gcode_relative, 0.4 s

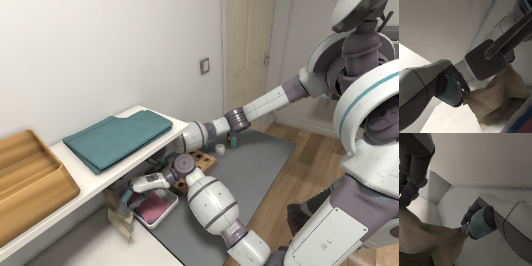R 927 224 167, 50 50 -71, 50 50 71, 0, tips 21 54 151, 29 68 154, 6 67 153. L 770 289 161, 47 48 -74, -52 -53 -67, 0, tips 21 -54 150, 30 -67 153, 5 -68 153. Base. Camera 356 604 755, 27 -78 -57, -96 -27 -9

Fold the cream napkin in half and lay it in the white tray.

T1 G91 G1 X-14.0 Y-32.4 Z-17.0 A-3.8 B3.5 C-0.2 S0.0
T2 G91 G1 X-13.5 Y-32.7 Z-15.8 A-3.5 B3.5 C-0.2 S0.5
